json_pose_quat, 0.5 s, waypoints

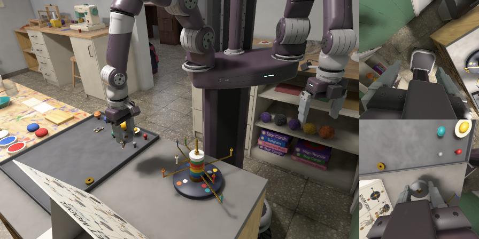R 255 -496 137, 0 -1 -100, -75 66 -1, 47. L 396 119 218, 0 0 -100, 0 -100 0, 94. Base. Camera 990 -377 621, -85 9 -51, 14 99 -6
{"right": {"position": [0.255, -0.496, 0.137], "rotation": [0.002, 0.412, -0.911, 0.006], "gripper": 0.047}, "left": {"position": [0.396, 0.119, 0.218], "rotation": [0.001, -1.000, 0.000, 0.001], "gripper": 0.094}, "base": [0.000, 0.000, 0.000]}

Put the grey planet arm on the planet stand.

{"right": {"position": [0.329, -0.404, 0.207], "rotation": [0.001, 0.775, -0.632, 0.002], "gripper": 0.037}, "left": {"rotation": [0.000, -1.000, 0.000, 0.001]}}
